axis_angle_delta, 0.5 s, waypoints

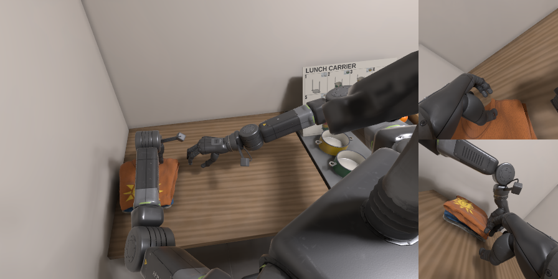R 524 -10 87, 31 42 -85, 51 68 53, 35, tips 15 22 124, 24 72 125, 6 72 125, -10 40 66, -21 39 59. L 655 77 71, 5 -2 -100, -93 37 -5, 35, tips 15 -22 124, 24 -72 125, 6 -72 125, -10 -40 66, -21 -39 60. Base. Camera 10 270 764, 60 -40 -69, -58 -81 -4

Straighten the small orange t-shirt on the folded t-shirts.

right position: -0.1 0.1 0.0; rotation: -0.96 -0.24 0.17 0.1; gripper: 3.6; thumb: 0.0 -0.1 0.0; index: 0.0 0.1 0.0; middle: 0.0 0.0 0.0; ring: 0.0 0.0 0.0; little: 0.0 0.0 0.0
left position: 0.0 0.0 -1.0; gripper: 3.5; thumb: 0.0 0.0 0.0; index: 0.0 -0.1 0.1; middle: 0.0 0.0 0.0; ring: 0.0 -0.1 -0.1; little: 0.1 0.0 -0.1
base: 0.0 0.0 0.0
